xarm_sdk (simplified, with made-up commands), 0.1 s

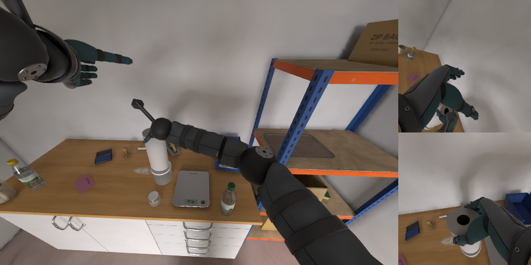R 623 157 292, 32 62 -71, 89 -46 0, 78, tips 15 3 125, 21 99 126, 4 94 127, -12 93 122, -28 95 106. L 519 191 579, 90 -39 -22, -37 -92 9, 96, tips 15 12 123, 21 -106 124, 4 -106 125, -13 -107 122, -28 -104 102. Camera 145 -4 618, 83 -6 -56, -7 -100 0
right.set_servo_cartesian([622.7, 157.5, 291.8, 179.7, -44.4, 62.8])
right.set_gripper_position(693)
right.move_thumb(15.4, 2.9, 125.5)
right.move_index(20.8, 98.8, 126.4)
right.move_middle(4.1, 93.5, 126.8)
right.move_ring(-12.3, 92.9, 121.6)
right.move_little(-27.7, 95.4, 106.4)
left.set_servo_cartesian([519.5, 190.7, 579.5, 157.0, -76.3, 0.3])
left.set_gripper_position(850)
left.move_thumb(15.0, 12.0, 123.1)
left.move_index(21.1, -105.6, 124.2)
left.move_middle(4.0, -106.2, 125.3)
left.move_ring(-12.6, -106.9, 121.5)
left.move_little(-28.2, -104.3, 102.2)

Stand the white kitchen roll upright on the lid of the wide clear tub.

right.set_servo_cartesian([622.4, 155.8, 284.0, 178.9, -44.0, 63.4])
right.set_gripper_position(563)
right.move_thumb(16.7, 19.4, 125.8)
right.move_index(20.7, 90.0, 128.4)
right.move_middle(4.2, 87.8, 126.9)
right.move_ring(-12.4, 92.7, 121.6)
left.set_servo_cartesian([519.5, 190.8, 579.2, 157.4, -76.3, 0.0])
